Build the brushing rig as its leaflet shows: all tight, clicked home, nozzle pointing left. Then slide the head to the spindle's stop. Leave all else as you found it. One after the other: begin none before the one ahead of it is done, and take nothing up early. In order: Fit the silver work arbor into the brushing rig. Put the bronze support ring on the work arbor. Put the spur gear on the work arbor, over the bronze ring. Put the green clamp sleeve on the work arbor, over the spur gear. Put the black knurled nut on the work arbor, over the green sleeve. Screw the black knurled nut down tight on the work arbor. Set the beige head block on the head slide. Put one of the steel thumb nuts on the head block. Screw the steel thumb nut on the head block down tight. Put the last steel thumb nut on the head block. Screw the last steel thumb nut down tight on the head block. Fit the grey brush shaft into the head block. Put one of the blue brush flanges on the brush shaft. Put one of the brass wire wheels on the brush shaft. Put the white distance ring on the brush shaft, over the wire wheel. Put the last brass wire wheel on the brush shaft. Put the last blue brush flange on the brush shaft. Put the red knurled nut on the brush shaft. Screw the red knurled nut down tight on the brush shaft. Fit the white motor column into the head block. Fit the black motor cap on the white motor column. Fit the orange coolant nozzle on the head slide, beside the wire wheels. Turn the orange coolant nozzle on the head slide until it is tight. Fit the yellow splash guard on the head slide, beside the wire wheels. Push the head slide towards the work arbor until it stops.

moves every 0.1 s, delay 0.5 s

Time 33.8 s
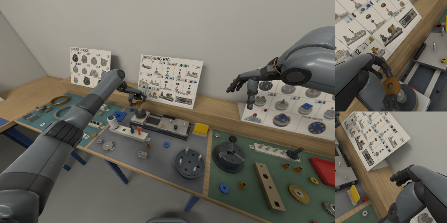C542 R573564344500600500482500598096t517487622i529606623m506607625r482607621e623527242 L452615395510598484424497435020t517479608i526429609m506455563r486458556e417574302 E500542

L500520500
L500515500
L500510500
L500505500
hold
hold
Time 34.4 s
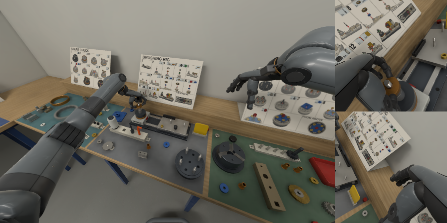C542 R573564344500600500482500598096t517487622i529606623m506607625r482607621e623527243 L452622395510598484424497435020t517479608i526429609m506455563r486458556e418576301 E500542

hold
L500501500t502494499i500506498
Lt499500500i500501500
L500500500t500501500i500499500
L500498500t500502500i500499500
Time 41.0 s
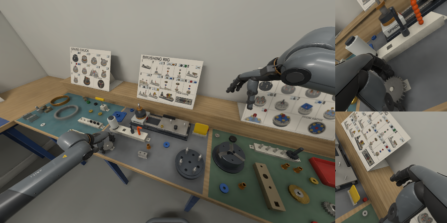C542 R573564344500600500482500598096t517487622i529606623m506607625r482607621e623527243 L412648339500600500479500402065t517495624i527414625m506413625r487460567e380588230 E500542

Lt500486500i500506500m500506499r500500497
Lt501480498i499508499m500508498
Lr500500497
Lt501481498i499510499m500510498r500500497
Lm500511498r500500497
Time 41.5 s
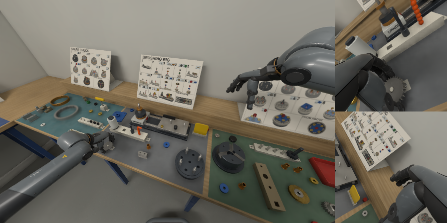C542 R573564344500600500482500598096t517487622i529606623m506607625r482607621e623527243 L412648339500600500479500402058t517493624i527419625m506418625r487460567e380588230 E500542

L500499500r500500497
L500495500r500500497
L500489500
L500483500r500499498
L500479499
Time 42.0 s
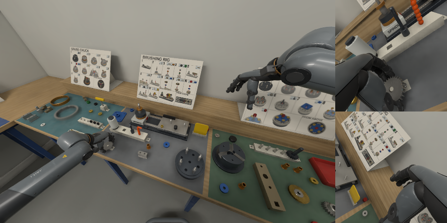C542 R573564344500600500482500598096t517487622i529606623m506607625r482607621e623527243 L412648339500600500479500402054t517490624i527419625m506418624r487460563e380588230 E500542

L501477499
L500477500r500499499
L500485500
hold
hold
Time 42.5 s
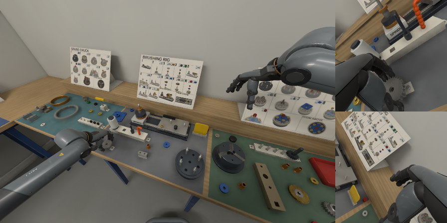C542 R573564344500600500482500598096t517487622i529606623m506607625r482607621e623527242 L412643339500600500479500402054t517490624i527420625m506418624r487459558e379586230 E500542

hold
L503490508500504500500
L507480516500509500500
L510470523500513500500
L511465528500515500500
L512461531500517500500
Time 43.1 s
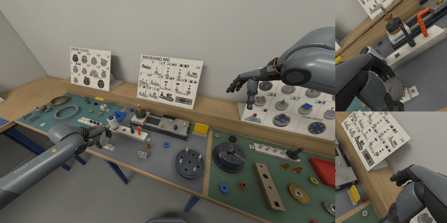C542 R573564344500600500482500598096t517487622i529606623m506607625r482607621e623527242 L412636339500600500479500402054t517490624i527420625m506418624r487458557e378582230 E500542

L512460531501518500500
L513459531501518500500
L513460531500518500500
L513462532501519500500
L512465531501519500500
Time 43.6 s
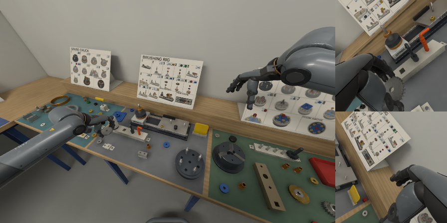C542 R573564344500600500482500598096t517487622i529606623m506607625r482607621e623527242 L416623350500600500460500408054t517490624i527420625m506418624r487458557e376577241 E500542

L510479525501514500500
L508494517501508500500
L504501508
hold
hold
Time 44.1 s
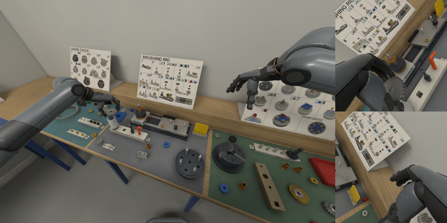C542 R573564344500600500482500598096t517487622i529606623m506607625r482607621e623527242 L423602367500600501431501428054t517490624i527420625m506418624r487458557e381573264 E500542

hold
hold
hold
Lt502481498r500499499 B500500499
B500500495
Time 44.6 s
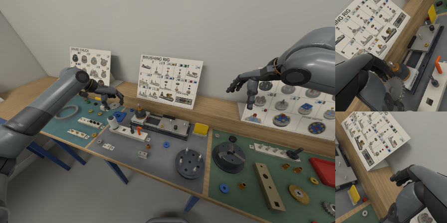C542 R573564344500600500482500598096t517487622i529606623m506607625r482607621e623527242 L426599373500600502423501436054t517490624i527420625m506418624r487458557e386573275 E500542

B500500488
B500500481
B500500475
R502500499 L502499500 B500500470
B500500464
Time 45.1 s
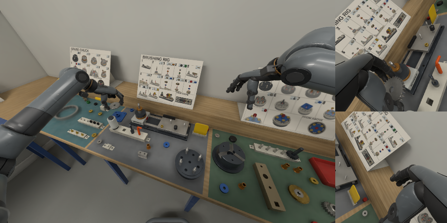C542 R573564344500600500482500598096t517487622i529606623m506607625r482607621e623527242 L425599373500600502424501436054t517490624i527420625m506418624r486458557e386573275 E500542

L501499500 B500500458
B500500453
B500500449
L501499500 B500500445
R501500499 L501499500 B500500440
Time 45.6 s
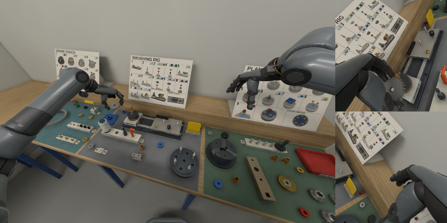C542 R573564344500600500482500598096t517487622i529606623m506607625r482607621e623526244 L426599373500600502424501435054t517490624i527420625m506418624r486457556e385573273 E500542

B500500435
R501500499 B500500431
B500500428
L501499500 B500500424
R501499500500501500500 L501499500500501500500 B500500421
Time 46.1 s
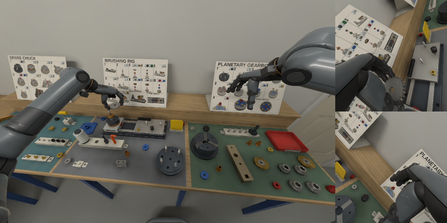C542 R573564344500600500482500598096t517487622i529606623m506607625r482607621e623526245 L426599373500600502424501435054t517490624i527420625m506418624r486457556e385573273 E500542

B500500418
B500500417
R500500499 B500500414
B500500414
B500500413
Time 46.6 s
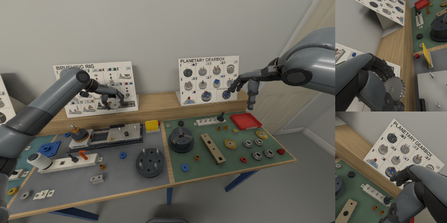C542 R573564344500600500482500598096t517487622i529606623m506607625r482607621e623526242 L426599374500600502424501435054t517490624i527420625m506418624r486457556e386573275 E500542

B500500412
B500500412
B500500413
B500500414
B500500415
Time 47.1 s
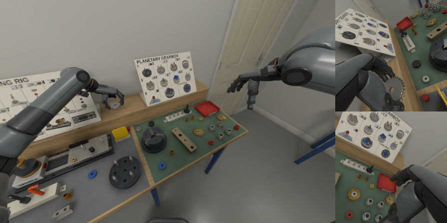C542 R573564344500600500483500599096t517487622i529606623m506607625r482607621e622526246 L426599374500600502423501436054t517490624i527420625m506418624r486457556e384573272 E500542

B500500416
B500500419
B500500422
B500500424
B500500428
